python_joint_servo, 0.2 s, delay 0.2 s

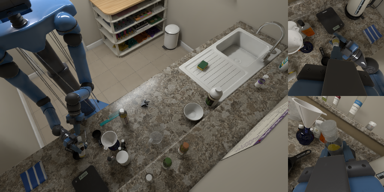R joints -2 -2 103 48 -25 -85, 634 -131 147, 94 34 -10, 33 -72 61, 41. L joints -29 27 113 7 -100 -7, 567 -88 252, 49 -41 -77, -64 -77 0, 0. Torso joints 761. Base. Camera 1103 79 1215, -43 28 -86, 61 79 -4
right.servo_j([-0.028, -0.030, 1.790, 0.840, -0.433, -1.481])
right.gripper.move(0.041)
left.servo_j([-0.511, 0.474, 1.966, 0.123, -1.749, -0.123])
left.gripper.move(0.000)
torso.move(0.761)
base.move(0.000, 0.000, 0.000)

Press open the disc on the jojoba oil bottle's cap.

right.servo_j([-0.028, -0.030, 1.791, 0.840, -0.433, -1.481])
right.gripper.move(0.035)
left.servo_j([-0.517, 0.469, 1.964, 0.113, -1.743, -0.182])
left.gripper.move(0.001)
